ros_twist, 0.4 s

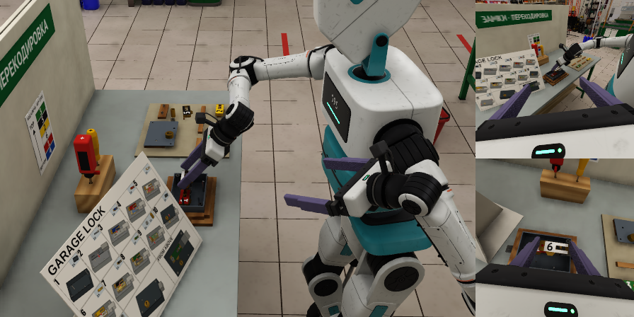R 526 -134 74, 61 -12 -79, -18 -98 1, 77. L 274 247 319, 53 -74 -41, -78 -62 13, 128. Base. Camera 573 1113 1043, -13 -80 -59, -99 16 0

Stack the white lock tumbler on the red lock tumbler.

right_twist: {linear: {x: 0.019, y: 0.078, z: -0.016}, angular: {x: 0.00, y: 0.00, z: 0.00}}
right_gripper: {position: 0.067}
left_twist: {linear: {x: 0.000, y: 0.000, z: 0.000}, angular: {x: 0.00, y: 0.00, z: 0.00}}
left_gripper: {position: 0.128}
cmd_vel: {linear: {x: 0.000, y: 0.000}, angular: {z: 0.000}}
